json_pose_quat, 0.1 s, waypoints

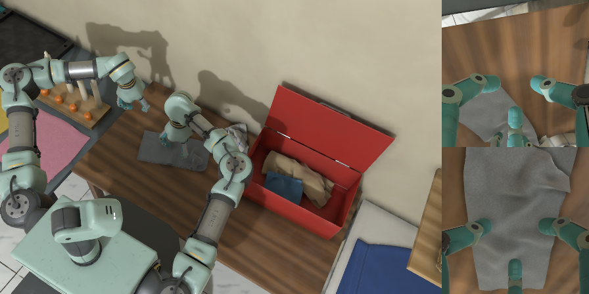R 522 74 46, -1 0 -100, -99 12 1, 59, tips 0 -38 147, 33 19 147, -33 19 147. L 555 266 117, 22 -3 -98, 92 35 19, 40, tips 0 28 147, 24 -14 146, -24 -14 147. Base. Camera -84 -304 1232, 49 18 -85, 49 -87 10
{"right": {"position": [0.522, 0.074, 0.046], "rotation": [0.003, 0.663, -0.748, -0.001], "gripper": 0.059, "thumb": [0.000, -0.038, 0.147], "index": [0.033, 0.019, 0.147], "middle": [-0.033, 0.019, 0.147]}, "left": {"position": [0.555, 0.266, 0.117], "rotation": [0.098, 0.567, 0.816, 0.051], "gripper": 0.040, "thumb": [0.000, 0.028, 0.147], "index": [0.024, -0.014, 0.146], "middle": [-0.024, -0.014, 0.147]}, "base": [0.000, 0.000, 0.000]}

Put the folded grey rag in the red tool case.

{"right": {"position": [0.530, 0.082, 0.043], "rotation": [-0.001, 0.754, -0.657, 0.000], "gripper": 0.060, "thumb": [0.000, -0.039, 0.147], "middle": [-0.033, 0.020, 0.146]}, "left": {"position": [0.585, 0.269, 0.130], "rotation": [0.083, 0.551, 0.829, 0.050], "index": [0.025, -0.014, 0.146]}}
